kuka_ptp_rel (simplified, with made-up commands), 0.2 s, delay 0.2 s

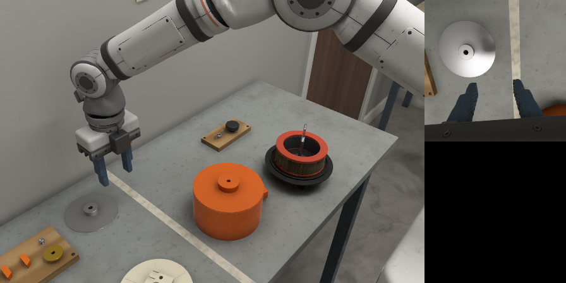R joints -27 55 69 0 56 27, 666 305 104, 0 0 -100, 0 -100 0, 48. Torso joints 589. Base. Camera 126 614 632, 53 -59 -60, -74 -68 1

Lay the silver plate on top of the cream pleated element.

PTP_REL {A1 -0.45, A2 4.27, A3 -5.51, A4 0.01, A5 1.21, A6 0.46}
